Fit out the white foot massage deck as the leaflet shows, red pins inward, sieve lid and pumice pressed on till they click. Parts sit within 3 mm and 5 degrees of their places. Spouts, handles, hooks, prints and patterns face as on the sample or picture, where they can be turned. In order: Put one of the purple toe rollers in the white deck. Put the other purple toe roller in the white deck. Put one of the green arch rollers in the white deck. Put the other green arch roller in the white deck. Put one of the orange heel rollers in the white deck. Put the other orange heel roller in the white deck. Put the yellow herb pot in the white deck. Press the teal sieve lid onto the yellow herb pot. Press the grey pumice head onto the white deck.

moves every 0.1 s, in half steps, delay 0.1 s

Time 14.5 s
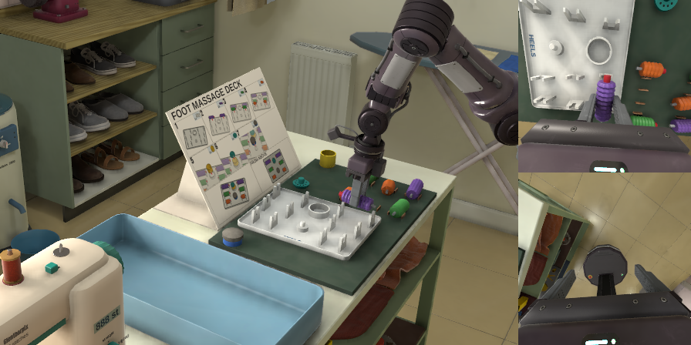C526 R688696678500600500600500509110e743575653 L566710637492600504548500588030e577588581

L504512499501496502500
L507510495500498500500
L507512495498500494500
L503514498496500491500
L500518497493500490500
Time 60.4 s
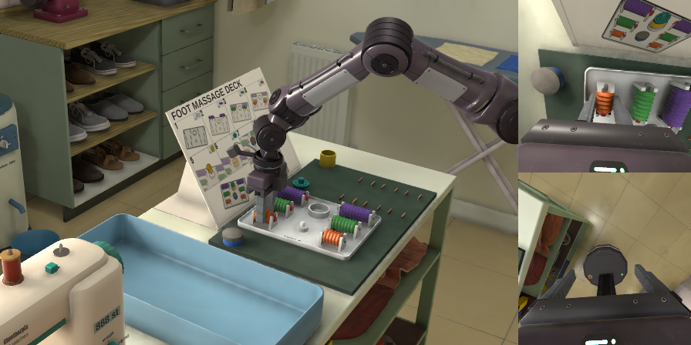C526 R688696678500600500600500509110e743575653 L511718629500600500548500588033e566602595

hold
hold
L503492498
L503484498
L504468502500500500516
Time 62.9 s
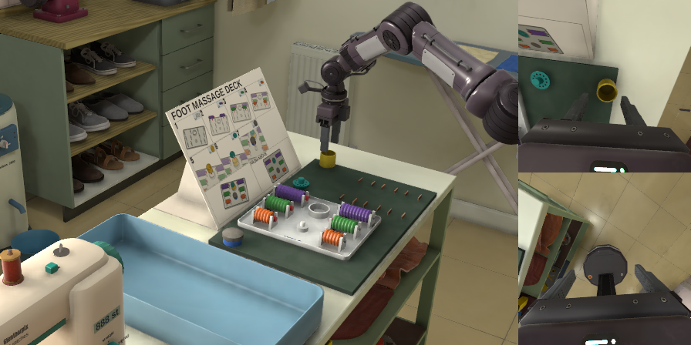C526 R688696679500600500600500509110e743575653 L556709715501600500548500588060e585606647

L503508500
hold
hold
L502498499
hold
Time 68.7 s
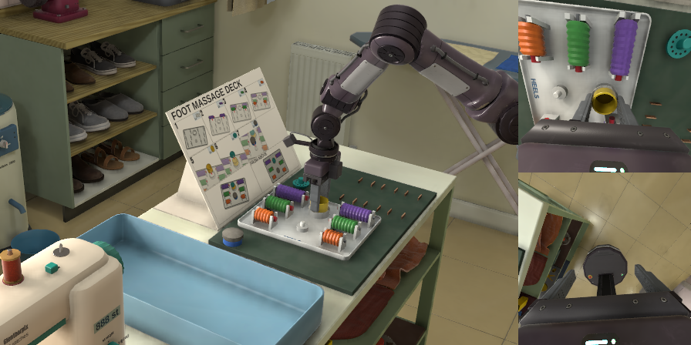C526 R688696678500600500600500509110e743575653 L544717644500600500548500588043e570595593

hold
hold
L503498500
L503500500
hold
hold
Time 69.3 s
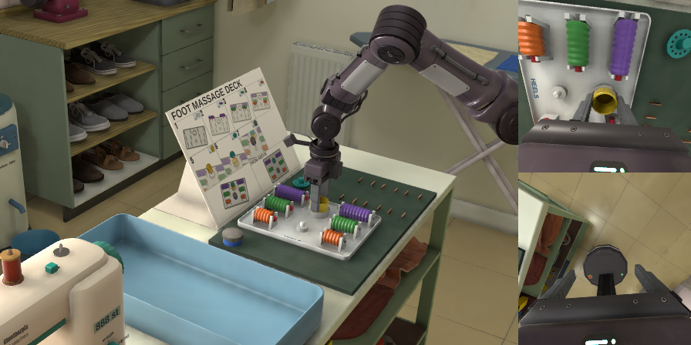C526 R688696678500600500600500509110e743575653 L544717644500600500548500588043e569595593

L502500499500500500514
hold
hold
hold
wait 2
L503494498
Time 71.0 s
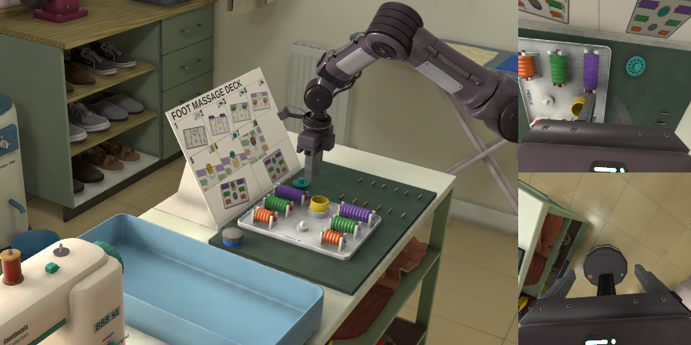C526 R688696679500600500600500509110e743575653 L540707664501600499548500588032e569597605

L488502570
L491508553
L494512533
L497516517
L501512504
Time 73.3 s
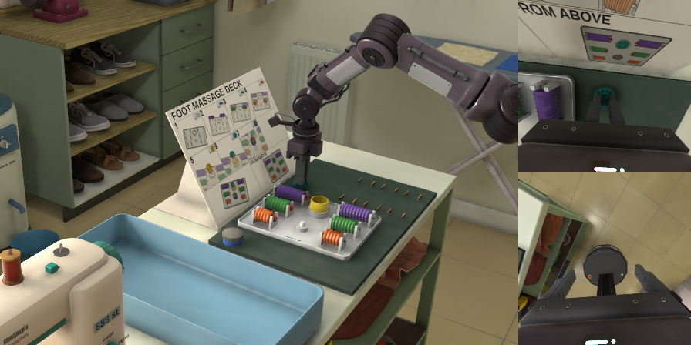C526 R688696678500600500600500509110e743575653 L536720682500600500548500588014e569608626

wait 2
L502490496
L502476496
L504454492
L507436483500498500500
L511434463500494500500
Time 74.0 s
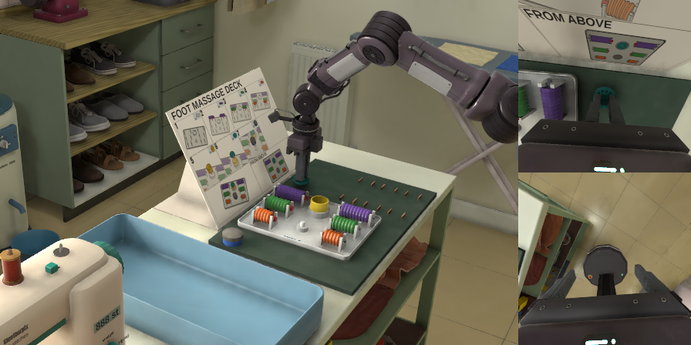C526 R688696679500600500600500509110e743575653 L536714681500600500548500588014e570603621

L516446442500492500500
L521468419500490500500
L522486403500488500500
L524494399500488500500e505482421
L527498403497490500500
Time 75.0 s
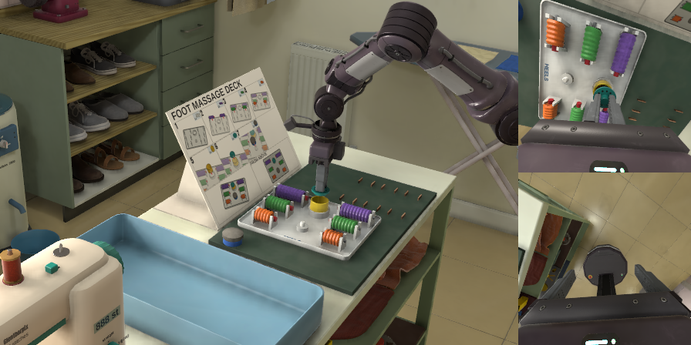C526 R688696678500600500600500509110e743575653 L545706644500600500532500595014e572593587

L502504496
hold
hold
hold
hold
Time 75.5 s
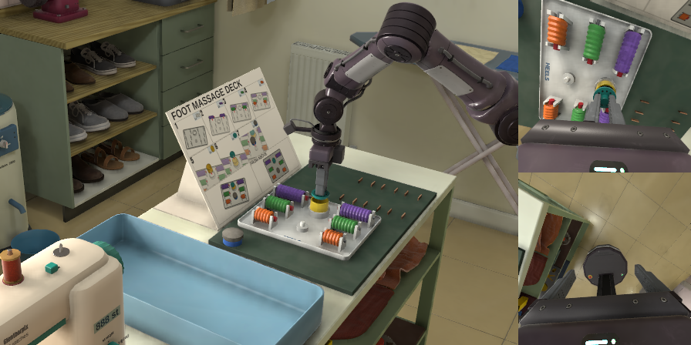C526 R688696678500600500600500509110e743575653 L545707643500600500532500595014e572593587

L501504502
L501510502
L500512500
L502514499
L503516498
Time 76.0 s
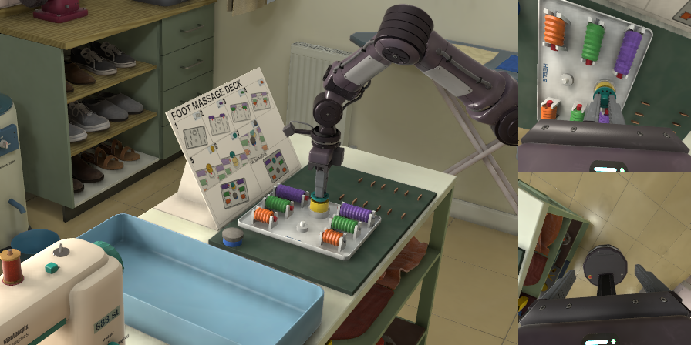C526 R688696679500600500600500509110e743575653 L544709644500600500532500595014e571595588

L503516498
L503520498
L503526498
L502532499
L502534496
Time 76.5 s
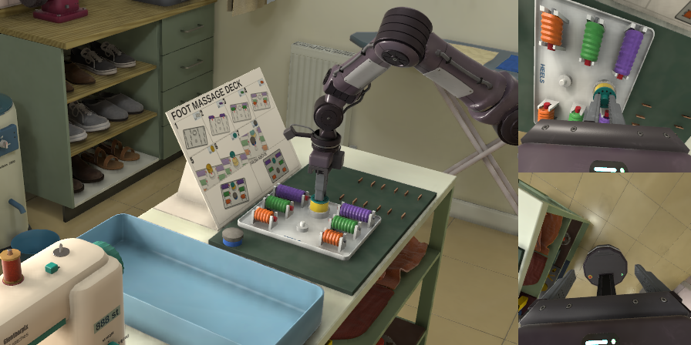C526 R689695678500600500600500509110e742575653 L545711644499600500532500595014e570596589

L502536496
hold
hold
L500518497
L500506497500500497515
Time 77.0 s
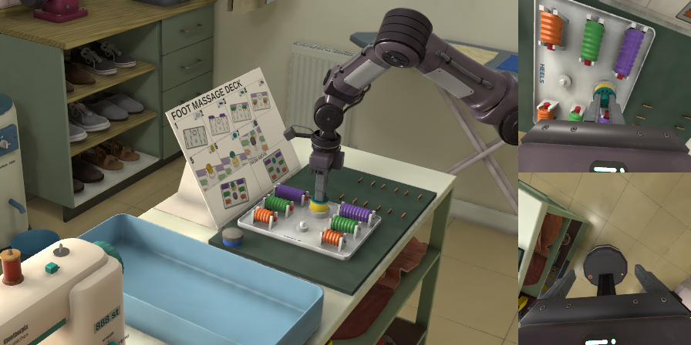C526 R689696678500600500600500509110e742576653 L545711644499600500532500595014e570596589

L502502499
L503502498
L503502498501500502500
hold
hold
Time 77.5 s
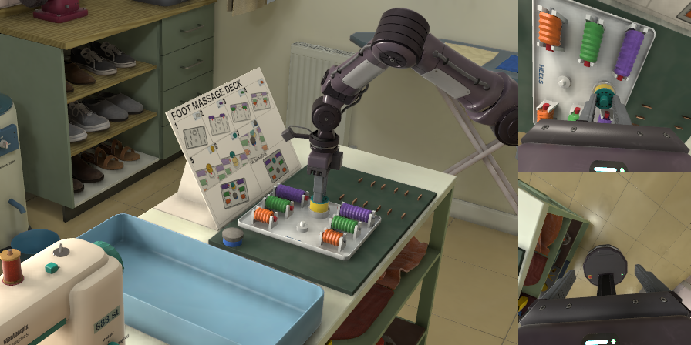C526 R688696678500600500600500509110e743575653 L544711644500600500532500595029e570596588

hold
L502490496
L499478496500500500534
L487462489
L476454480
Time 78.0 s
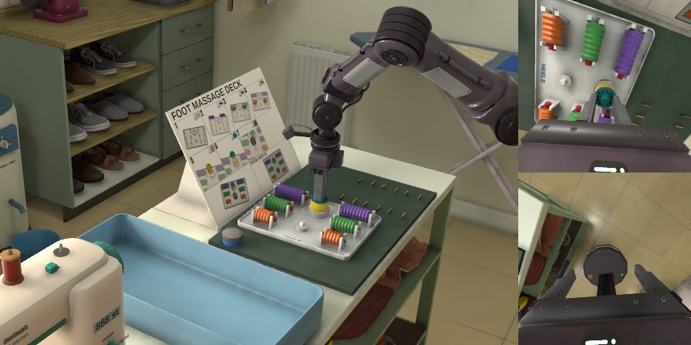C526 R688696679500600500600500509110e743575653 L544708643500600500532500595029e572593587

L456464465
L437480452
L418492440
L405498432
L399500427
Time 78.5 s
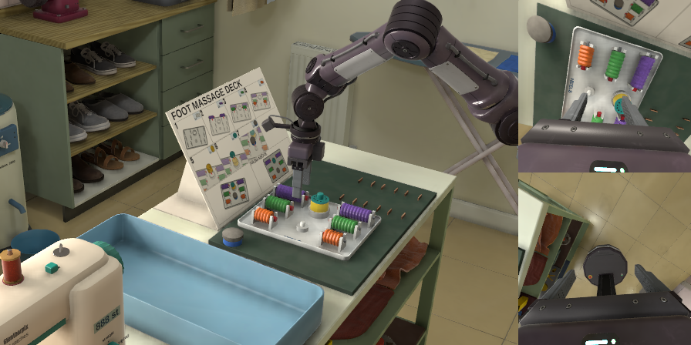C526 R688696678500600500600500509110e743575653 L529702633500600500531500595063e574591585

L401498426
L409500430
L417504438
L433516450
L451524461
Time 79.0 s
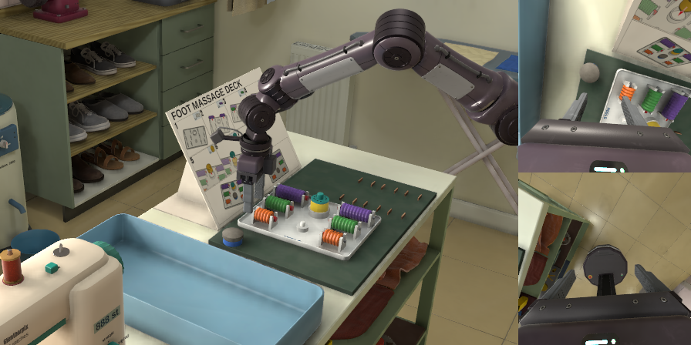C526 R688696678500600500600500509110e743575653 L502703615501600500532500595063e569597589

L471530476
L488530486
L498522494
L503510498
L503502498
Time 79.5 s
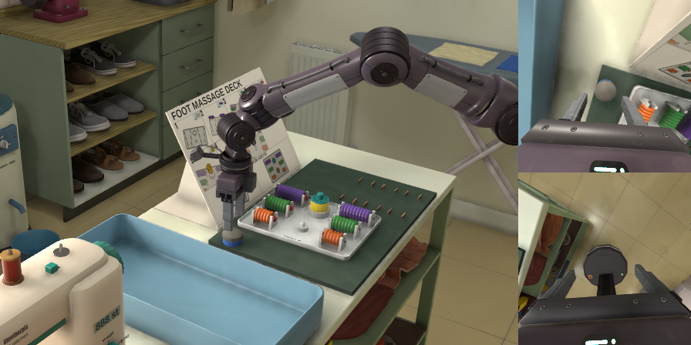C526 R688696678500600500600500509110e743575653 L494711609501600500532500595063e564606591

hold
hold
hold
L502514499
L503532500
L503542500
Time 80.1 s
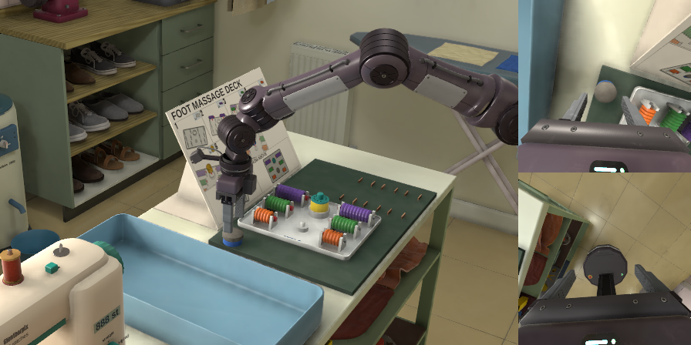C526 R688696678500600500600500509110e743575653 L494712609500600500532500595063e564607591

L502538499500500500473
L502526499
L502512499501500502500
L503502498
hold
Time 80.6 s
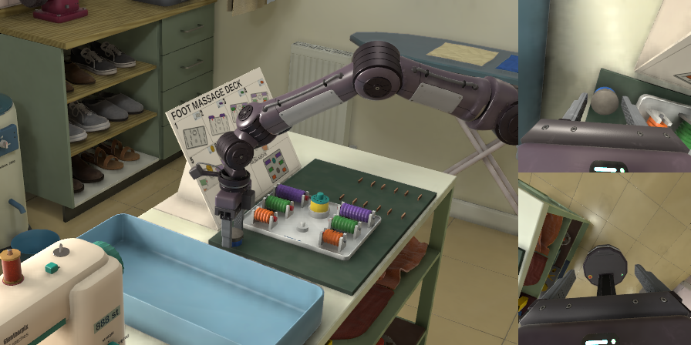C526 R688696678500600500600500509110e743575653 L493721609500600500532500595053e562613592

hold
hold
hold
hold
L503488498
L504474499
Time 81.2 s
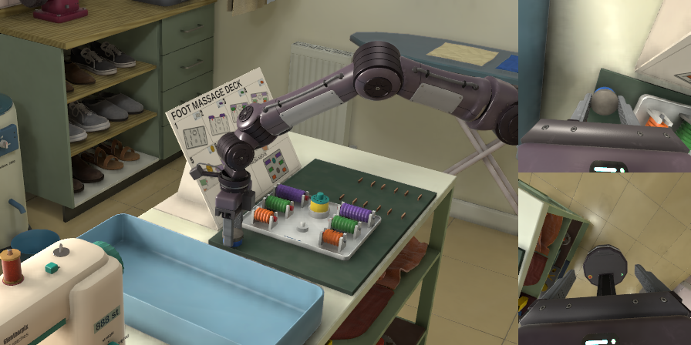C526 R688696678500600500600500509110e743575653 L493721609500600500532500595046e562613592

L510452500
L518434504
L537426511
L560428519
L583448527
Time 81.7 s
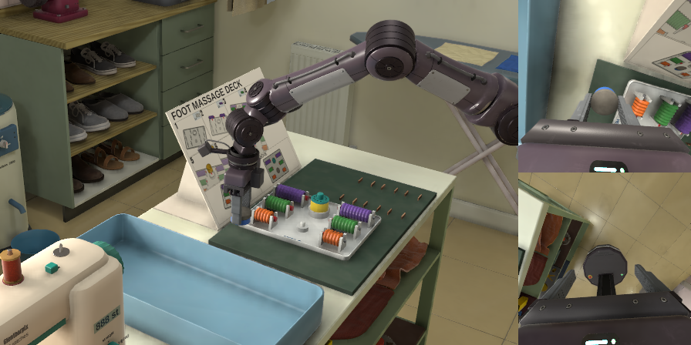C526 R688696678500600500600500509110e743575653 L501704612500600500532500595046e569598588

L600472534
L604492536
L601506536
L586520532
L568532523
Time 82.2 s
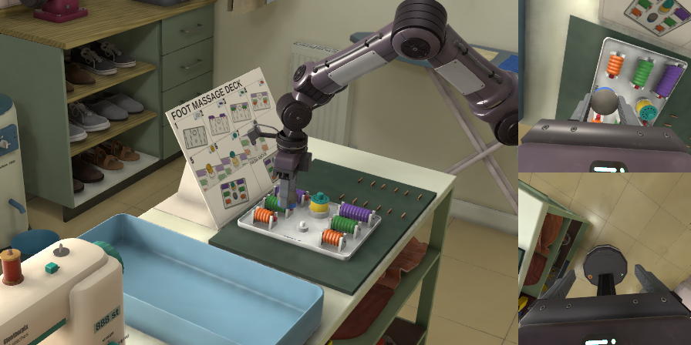C526 R688696678500600500600500509110e743575653 L526702621500600500532500595046e576589581

L544536513
L522534507
L508524501
L503514498
hold
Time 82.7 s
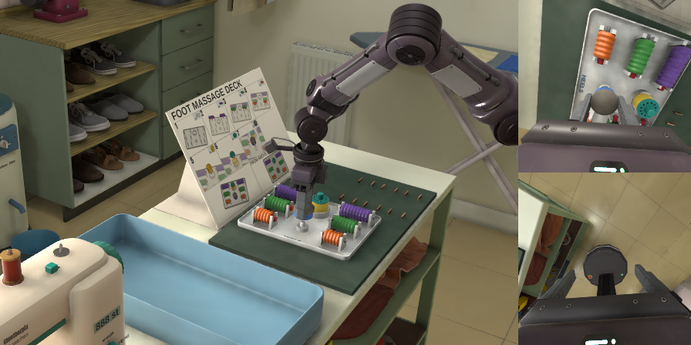C526 R688696678500600500600500509110e743575653 L534711624500600500531500595046e574592581

hold
L503498498
hold
hold
hold
L502506499
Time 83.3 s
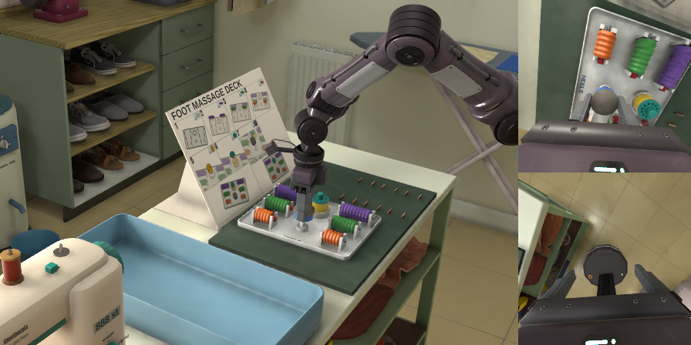C526 R688696678500600500600500509110e743575653 L534712624500600500531500595046e574592581

L500514500
L500516500
L502514499
L503516498
L503518498
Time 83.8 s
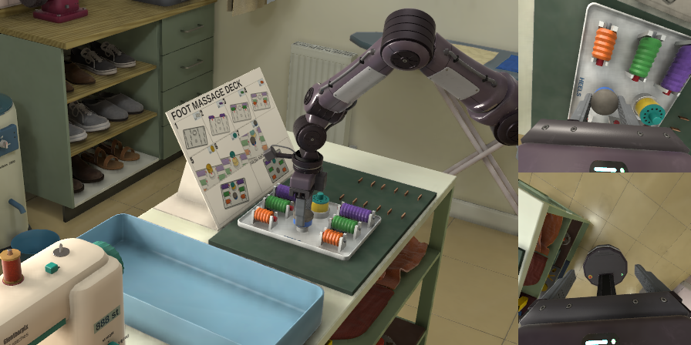C526 R688696678500600500600500509110e743575653 L533716624500600500531500595046e572594581

L502524499
L502532499
L502536499
L502534499
L502536499
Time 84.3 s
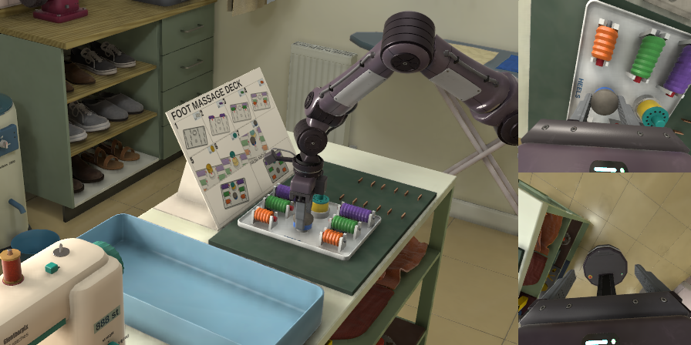C526 R689696678500600500600500509110e742575653 L534717624499600500531500595046e571596582

hold
hold
L502520499
L502506499499500498515
L502502499
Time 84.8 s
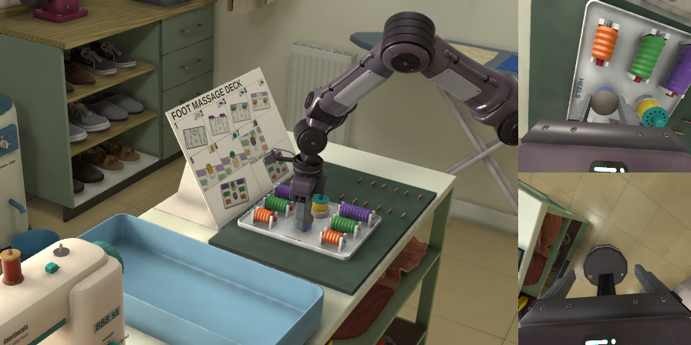C526 R689696678500600500600500509110e742576653 L534717624499600500531500595046e571596582

hold
hold
hold
hold
L505494497
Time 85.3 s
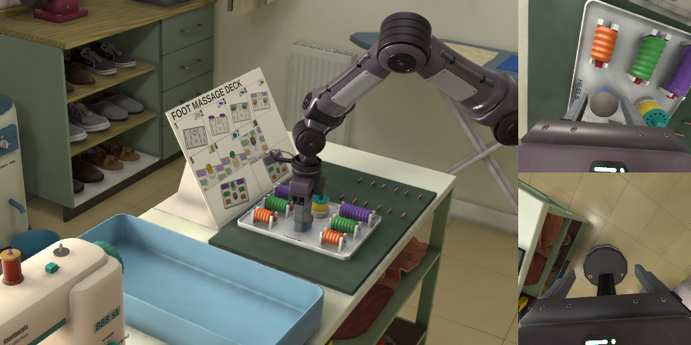C526 R688696679500600500600500509110e743576653 L533718624500600500531500595061e571596582

L503488498
L502480499
L502460499
L501438502500500500540
L497420507500500500540
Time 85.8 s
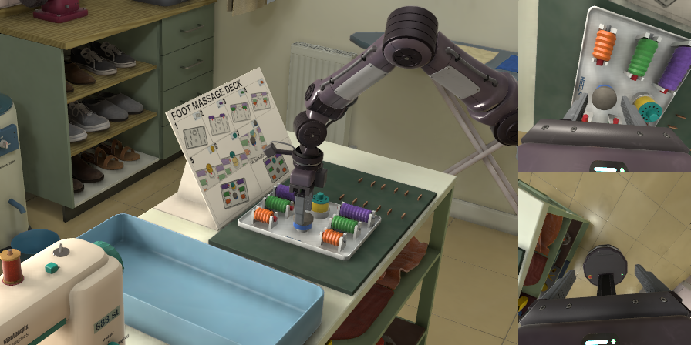C526 R688696678500600500600500509110e743575653 L533709624500600500531500595061e575591581

L495408513500500500540
L488404521500500500540
L484408529500500500540
L480416534500500500527e503490515
L481430533e492504513
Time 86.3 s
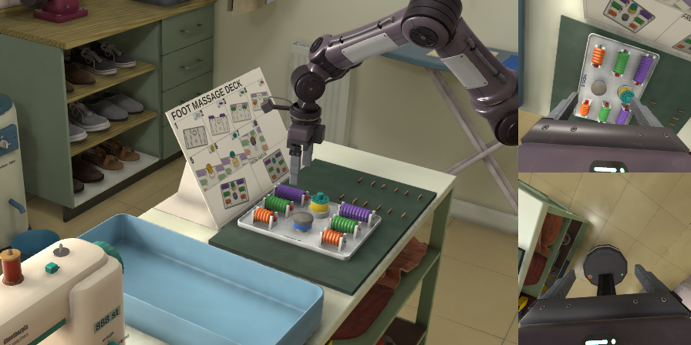C526 R688696678500600500600500509110e743575653 L529684631500600500531500595101e581583582

L485452528e486510515
L489474520
L494488512
L499494506
hold
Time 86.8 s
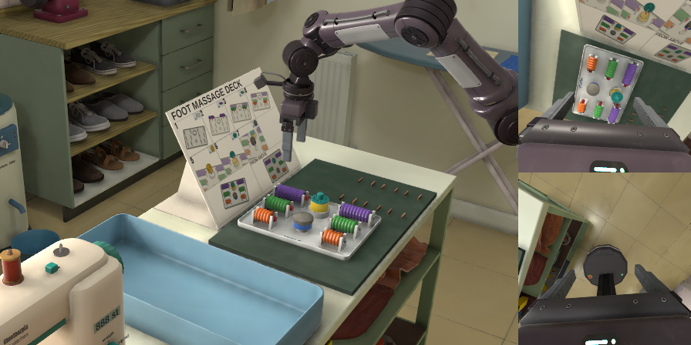C526 R688696678500600500600500509110e743575653 L526677637500600500531500595110e579584585

L502498499
hold
hold
hold
hold
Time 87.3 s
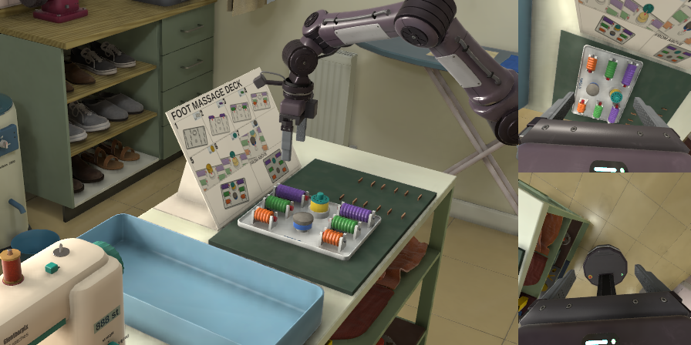C526 R688696678500600500600500509110e743575653 L526677637500600500531500595110e579584585

hold
hold
hold
hold
hold
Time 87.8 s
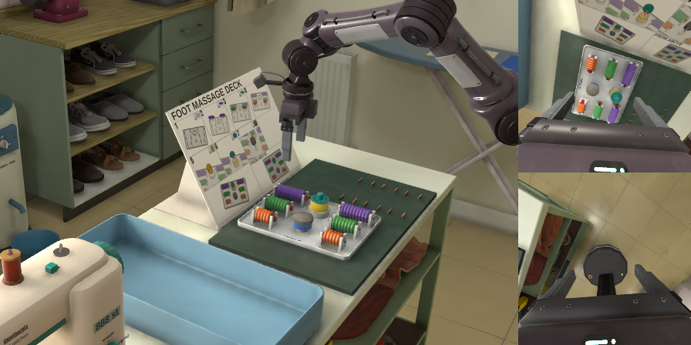C526 R688696678500600500600500509110e743575653 L526677637500600500531500595110e579584585

done
